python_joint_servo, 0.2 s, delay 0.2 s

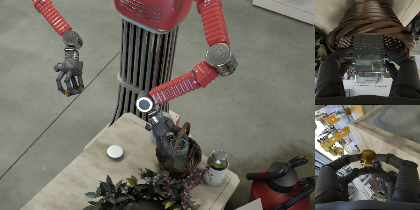R joints 62 39 -97 109 0 -39 -71, 549 -28 954, 70 51 -51, -66 18 -73, 29, tips 18 -22 131, 18 24 131, -18 6 130, -18 -6 130. L joints 73 45 -112 91 48 -94 57, 470 447 873, 2 71 -70, -100 4 1, 68, tips 19 44 147, 18 -40 146, -18 -41 147, -18 44 146. Torso joints 551. Camera 1496 862 2237, -62 -32 -71, -54 84 9
right.servo_j([1.091, 0.683, -1.699, 1.903, -0.007, -0.682, -1.245])
right.gripper.move(0.029)
right.move_thumb(0.018, -0.022, 0.131)
right.move_index(0.018, 0.024, 0.131)
right.move_middle(-0.018, 0.006, 0.130)
right.move_ring(-0.018, -0.006, 0.130)
left.servo_j([1.281, 0.790, -1.956, 1.582, 0.838, -1.637, 1.001])
left.gripper.move(0.068)
left.move_thumb(0.019, 0.044, 0.147)
left.move_index(0.018, -0.040, 0.146)
left.move_middle(-0.018, -0.041, 0.147)
left.move_ring(-0.018, 0.044, 0.146)
torso.move(0.551)

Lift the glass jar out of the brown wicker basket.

right.servo_j([1.092, 0.684, -1.699, 1.905, -0.006, -0.683, -1.245])
right.gripper.move(0.014)
right.move_thumb(0.018, -0.018, 0.130)
right.move_index(0.018, 0.017, 0.129)
right.move_middle(-0.018, 0.003, 0.129)
right.move_ring(-0.018, -0.003, 0.129)
left.servo_j([1.336, 0.711, -1.991, 1.609, 0.859, -1.812, 1.040])
left.gripper.move(0.053)
left.move_thumb(0.018, 0.028, 0.145)
left.move_index(0.018, -0.015, 0.141)
left.move_middle(-0.018, -0.016, 0.142)
left.move_ring(-0.018, 0.019, 0.143)
